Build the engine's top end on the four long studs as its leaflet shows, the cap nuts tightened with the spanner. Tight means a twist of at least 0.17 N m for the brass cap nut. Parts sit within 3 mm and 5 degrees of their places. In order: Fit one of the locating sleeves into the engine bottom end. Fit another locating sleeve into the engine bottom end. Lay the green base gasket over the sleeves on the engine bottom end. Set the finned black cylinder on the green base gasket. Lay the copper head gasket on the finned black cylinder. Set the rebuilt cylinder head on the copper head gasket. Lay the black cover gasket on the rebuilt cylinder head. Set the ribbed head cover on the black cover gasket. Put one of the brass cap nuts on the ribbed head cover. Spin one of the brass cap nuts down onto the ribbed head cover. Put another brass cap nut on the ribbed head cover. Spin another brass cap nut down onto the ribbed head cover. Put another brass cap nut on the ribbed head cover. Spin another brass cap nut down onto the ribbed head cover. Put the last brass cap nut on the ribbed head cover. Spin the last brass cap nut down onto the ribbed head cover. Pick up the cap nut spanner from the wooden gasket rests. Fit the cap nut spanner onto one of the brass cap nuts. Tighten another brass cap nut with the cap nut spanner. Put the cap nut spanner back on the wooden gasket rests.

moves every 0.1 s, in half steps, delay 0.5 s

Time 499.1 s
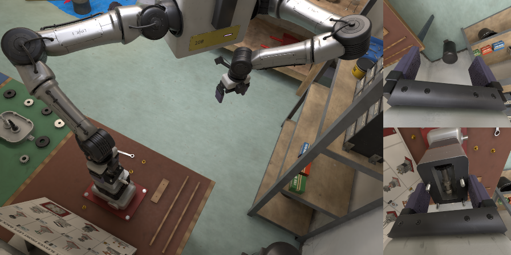C557 R450736352500600500545500589083e398651402 L559713426500600500590500544094e631627418

hold
hold
hold
L498500499 B501500499
B501500489
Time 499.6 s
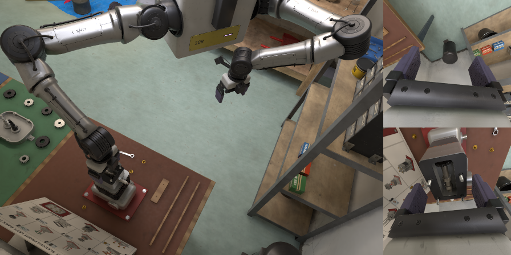C557 R450731352500600500545500589086e398648403 L559713426500600500590500544094e631627418

R500498497 B500500472
B499500455
B500500444
B500500440
B500500446
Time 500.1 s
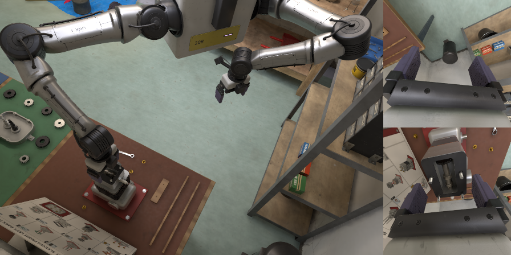C557 R449731352500600500546500589086e397648404 L559713425500600500590500543094e630627417

B500500459
B500500478
hold
hold
hold
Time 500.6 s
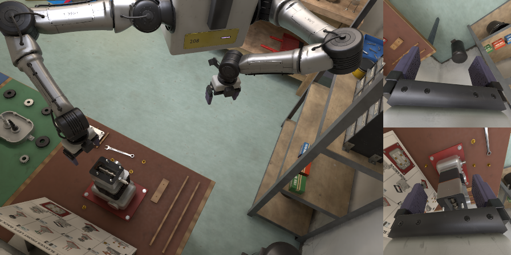C557 R425731370500600500562500578086e385648431 L547713421500600500597500525094e616627399

hold
R499502504
R497518520500496500500
R495540544500492500500
R491560568500488500500
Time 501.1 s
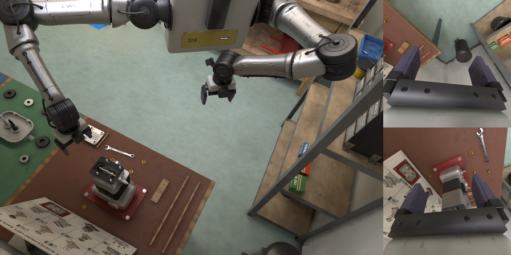C557 R421731374500600500565500576086e383648437 L545713421500600500598500521094e613627396

R489572582500486500500
R489578589500484500500
R487580590500484500500
R487580590500486500500
R489580589500486500500
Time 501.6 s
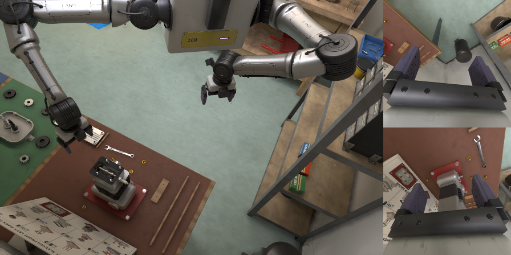C557 R420739383500600500561500579086e383646438 L545713421500600500598500521094e613627396

R492584581500486500500
R491586568503488500500
R495576544503492500500
R497558520500496500500
R498532506
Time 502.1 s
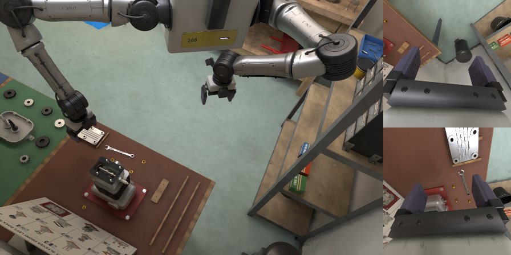C557 R417760406500600500549500587086e382647439 L545713421500600500598500521094e613627396

R499512502
hold
hold
R501516498
R504534498
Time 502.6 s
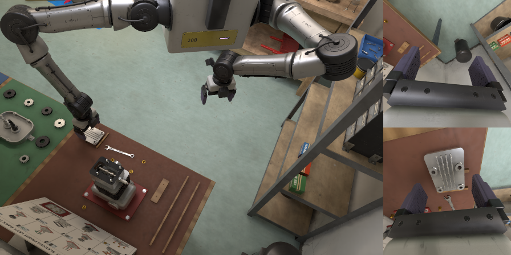C557 R416777417500600500543500590086e383659436 L545713421500600500598500521094e613627396

R504538501
R503530500
R498524499
R500522500
R500514500
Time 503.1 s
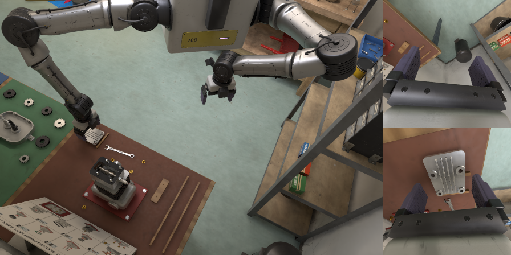C557 R416781416500600500544500590086e384662436 L545713421500600500598500521094e613627396

hold
hold
R500498500499500502460
R500500500499500502460
R500500500500500500460
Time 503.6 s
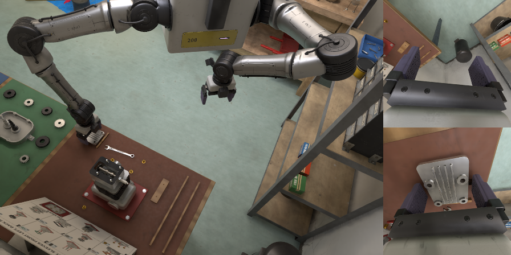C557 R417787417500600500544500590086e385668435 L545713421500600500598500521094e613627396

hold
R500500500500500500460
R500500500500500500460
R500500500500500500490
R500500500500500500490
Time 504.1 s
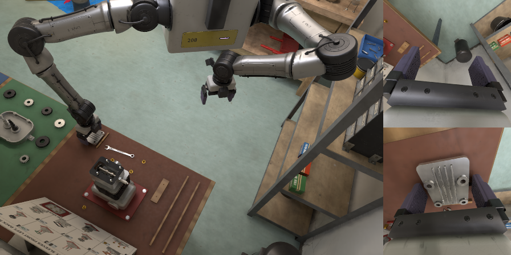C557 R416787416500600500544500590084e385668435 L545713421500600500598500521094e613627396

R500500500500500500490
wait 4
R500474500
R500446500
R498416499
R498396499
R502384494
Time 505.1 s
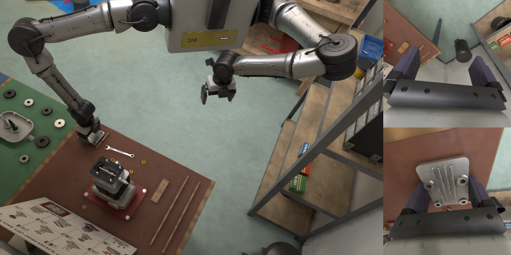C557 R416787416500600500544500590073e385668435 L545713421500600500598500521094e613627396

R507384488e498402529
R514388475e503414530
R521394461e505430526
R530406443
R538418429
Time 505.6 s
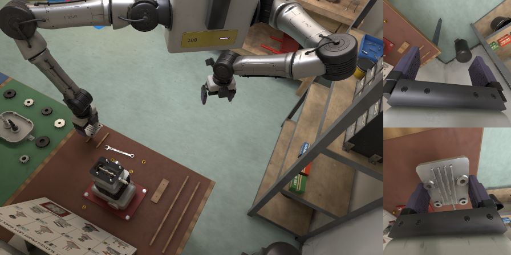C557 R416765416500600500544500590073e382648439 L545713421500600500598500521094e613627396

R544434418500502500500
R547448407
R551460401
R552466399
R552468399
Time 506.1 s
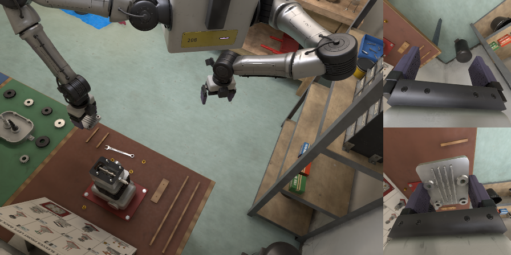C557 R423738404500600500544500590073e383632444 L545713421500600500598500521094e613627396

R552470399
R554470398
R552474399
R547494407e548578426
R539516424500502500500
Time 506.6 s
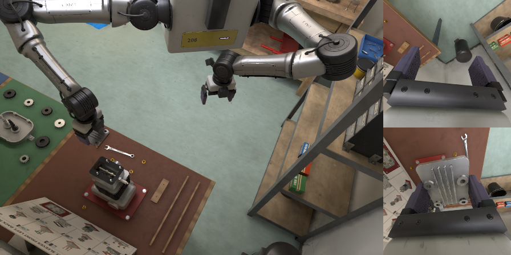C557 R436727378500600500544500590073e384651434 L545713421500600500598500521094e613627396

R523530455
R508536483
R498524499
hold
hold
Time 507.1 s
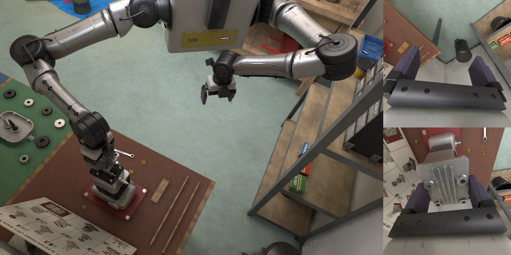C557 R449723354500600501545499589073e395675415 L545713420500600500598500521094e612627396

hold
hold
R500500500
hold
R502500501
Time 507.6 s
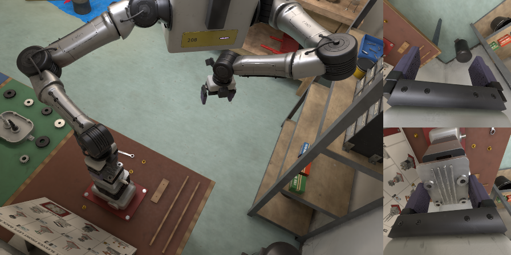C557 R450728352500600500545500589073e396678413 L545713421500600500598500521094e613627396

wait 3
R497502500
R497504500498500499500
R497510500
R498516499
R500520500
R500520500
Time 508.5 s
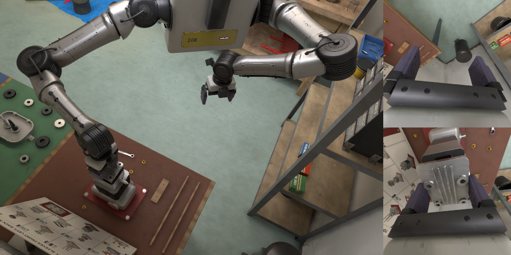C557 R450729352500600500545500589073e396678413 L545713421500600500598500521094e613627396

R500520500
R500518500
R500510500
hold
hold
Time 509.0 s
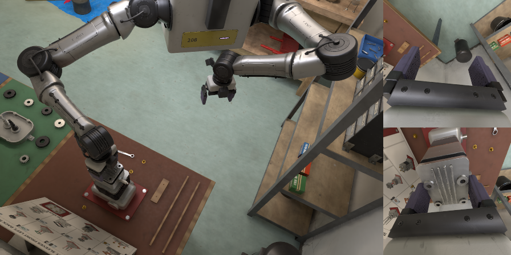C557 R449733352500600500545500589073e396679414 L545713421500600500598500521094e613627396

R500502500500500500513
hold
hold
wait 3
R500486500
R498460499
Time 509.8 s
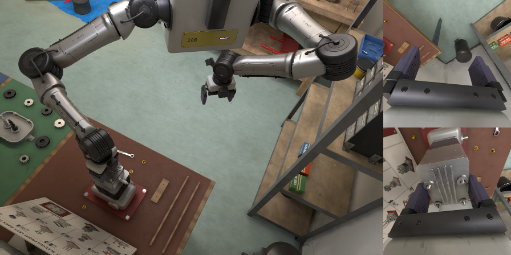C557 R449735352500600500545500589075e397680414 L545713421500600500598500521094e613627396

R480442487500508500460
R447442468500520500460
R419464455500530500460
R407494448500536500500
R413534450500534500460
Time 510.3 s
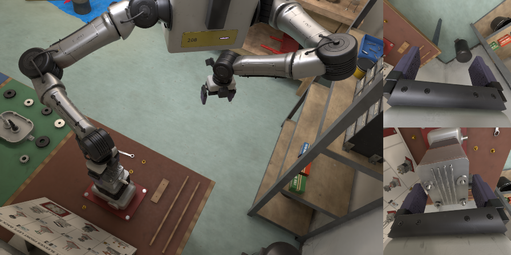C557 R450733352500600500545500589086e396679414 L545713421500600500598500521094e613627396

R428570459500528500460
R450598473499520502460
R470612483499512502468
R486618492499506502500
R495620496
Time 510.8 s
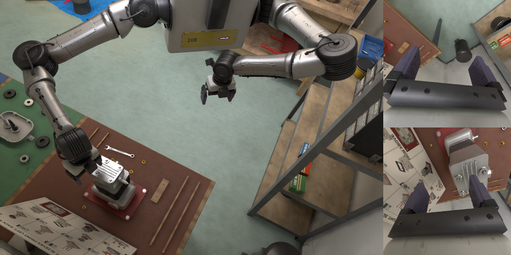C557 R432725342500600500564500576067e395675414 L545713421499600500598500521094e613627396

R500622500
R503620502
R504604501
R502580501
R502550501
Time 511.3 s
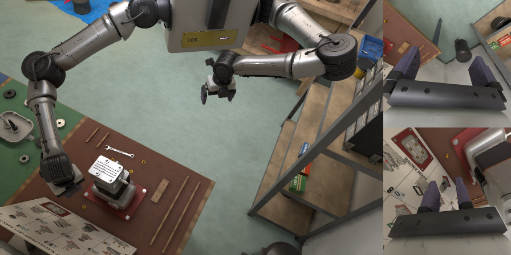C557 R422751336500600500574500567023e401687412 L545713421500600500598500521094e613627396

hold
hold
R500500500
hold
R502512501
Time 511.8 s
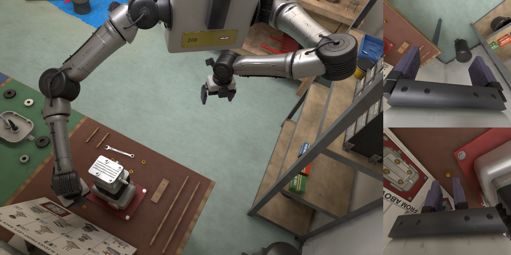C557 R422777336500600500574500567022e409698410 L545713421500600500598500521094e613627396

R503528500
R503538500
R500538500
R500532500500498500500e516510489
R500526500
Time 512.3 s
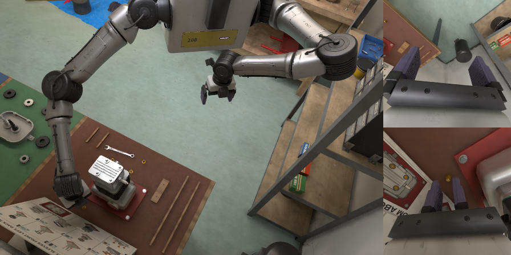C557 R422779336500600500574500567022e410699410 L545713421500600500598500521094e613627396

R500516500
R500508500
hold
hold
R500500500500500500478
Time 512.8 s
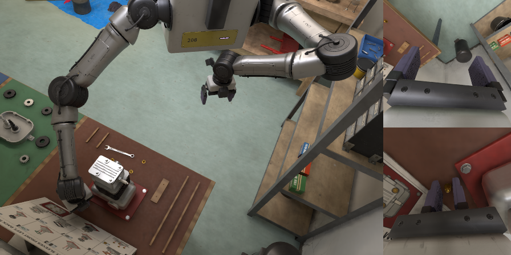C557 R422789336500600500574500568022e414703408 L545713421500600500598500521094e613627396

hold
hold
hold
hold
hold
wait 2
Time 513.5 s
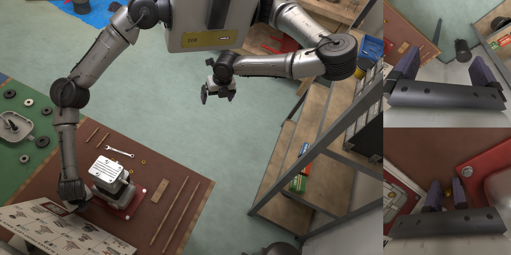C557 R422790336500600500573500568022e415703407 L545713421500600500598500521094e613627396

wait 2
R500472500
R500440500
R497408498
R498390499
R502380501501496498500
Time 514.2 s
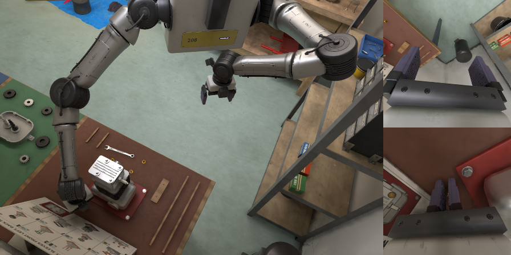C557 R422790336500600500573500568009e415703407 L545713421500600500598500521094e613627396

R504376501501488498500
R508378503503474500500
R514382505502456501500
R521400508500434500500
R524422511501418498500
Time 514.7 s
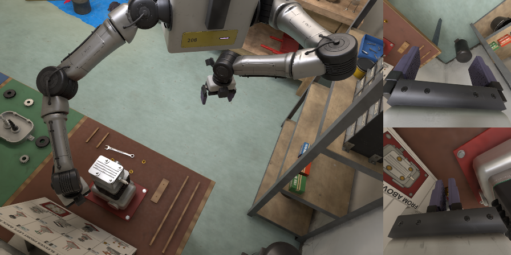C557 R422766336500600499573501569009e404691411 L545713421499600500598500521094e613627396

R526448512501412498500
R527464510500410500500
R529472512500410500500
R528474513500410500500
R526474512500410500500
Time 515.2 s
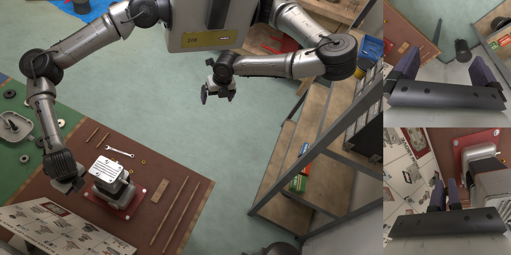C557 R426738338500600500534500594009e397679413 L545713421499600500598500521094e613627396

R526474512500410500500
R526474512502410501500
R526474512502410501500e499486494
R527474510501410498500
R524476511501412498500
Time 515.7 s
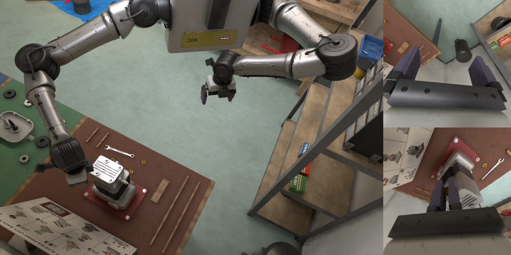C557 R433730341500600499453501588009e395675413 L545713421500600500598500521094e613627396

R523496510500422500500
R518518509500438500500
R512534507500462500500
R506536502
R500524500
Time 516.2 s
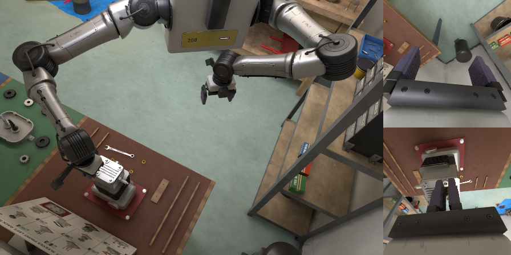C557 R440723344500600500403500525009e395673412 L545713421500600500598500521094e613627396

hold
hold
R500500500
hold
R500502500
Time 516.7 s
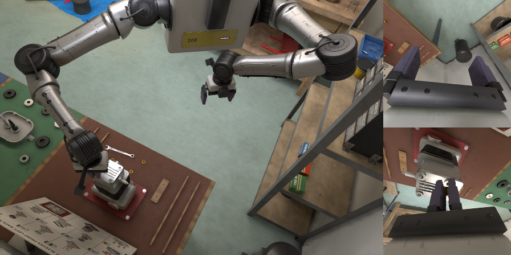C557 R443729346500600500400500495009e396675412 L545713421500600500598500521094e613627396

R500504500
R500506500
R500508500
R500508500
R500508500
R500506500
R500502500500506500500
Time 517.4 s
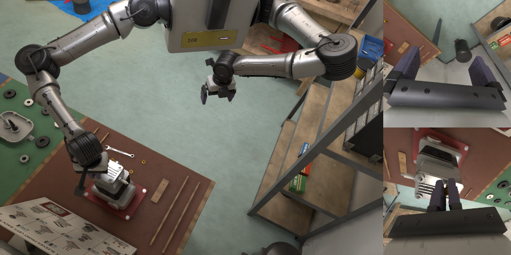C557 R443730346500600500400500495009e396675412 L545713421500600500598500521094e613627396

R497502500500546500500
R494502501500588500500
R493504502500608500500
R492504504500614500500
R494504505500614500500
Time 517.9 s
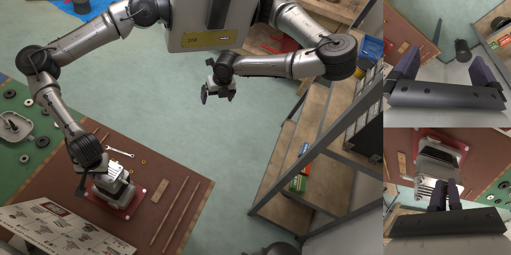C557 R443731346500600500400500497009e396676412 L545713421500600500598500521094e613627396

R495504506500614500500
R497504508500614500500
R497504508500614500500e496496505
R500504507500614500500
R501504508500614500500
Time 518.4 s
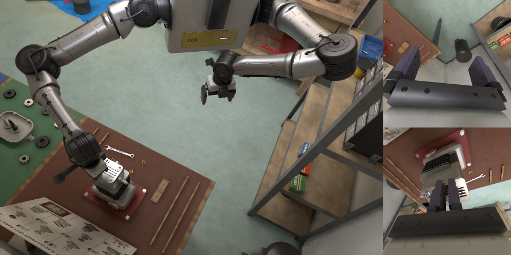C557 R442731346500600500437500578009e396677414 L545713421500600500598500521094e613627396

R502504507500614500500
R502504507501614498500
R505504506501616498500
R506504505502616501500
R508504503502614501500
